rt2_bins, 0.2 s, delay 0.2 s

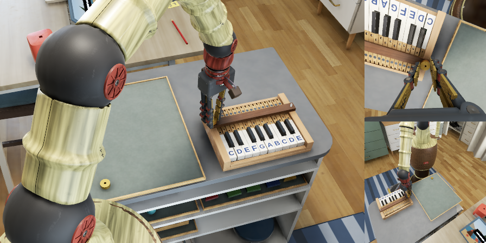R 580 -276 809, 0 0 -100, -60 80 0, 26. Base. Camera -278 -196 1754, 66 1 -75, 2 -100 1

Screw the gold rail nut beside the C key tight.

0 128 128 128 127 128 37 219 128 128 128
